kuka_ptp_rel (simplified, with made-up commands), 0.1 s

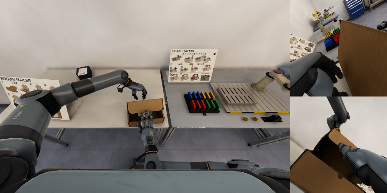R joints 10 36 -88 104 -77 -80 111, 360 0 72, 74 7 -67, 67 7 74, 27, tips 58 103 74, 33 143 97, 6 151 104, -22 144 97. L joints 58 47 -66 89 106 -51 -41, 564 37 115, -12 -11 -99, -16 98 -9, 30, tips 17 -23 124, 26 -70 125, 6 -70 124, -15 -70 121. Torso joints 723. Base. Head 0 51. Camera 126 0 672, 63 0 -78, 0 -100 0

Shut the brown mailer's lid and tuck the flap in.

R: GRIP(26.2)
L: PTP_REL {A1 -0.14, A2 1.59, A3 -0.07, A4 3.14, A5 -0.75, A6 0.58, A7 2.02}
L: GRIP(29.9)
